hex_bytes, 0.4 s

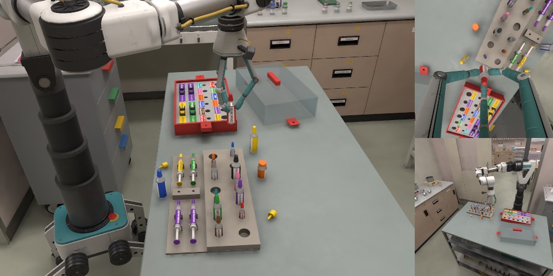R 44 459 812, 0 100 0, -100 0 5, 18, tips 0 -15 199, 13 8 200, -13 8 199. Base. Camera 629, -2 57 82, 100 4 0

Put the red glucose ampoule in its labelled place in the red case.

35C88080E800800800FC2800800800800800800800800800800800800
